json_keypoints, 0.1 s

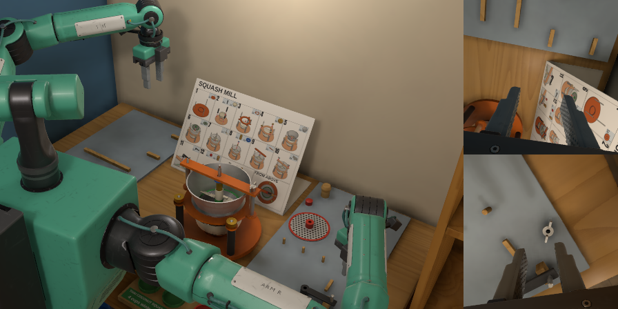R 400 -588 85, 0 0 -100, -51 -86 -1, 32. L 656 116 323, 1 1 -100, 99 -14 1, 47. Base. Camera -575 -683 1108, 74 33 -58, 42 -91 3
{"right": {"points": [400.0, -588.2, 204.8, 413.6, -565.2, 85.0, 387.1, -610.0, 84.7]}, "left": {"points": [654.8, 115.5, 443.2, 688.8, 111.4, 323.5, 622.7, 120.8, 323.0]}, "base": [0.0, 0.0, 0.000]}

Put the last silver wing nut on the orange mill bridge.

{"right": {"points": [397.4, -599.9, 183.0, 411.3, -577.4, 63.0, 384.8, -622.2, 62.9]}, "left": {"points": [654.8, 116.0, 442.6, 688.8, 111.9, 322.9, 622.7, 121.3, 322.4]}}
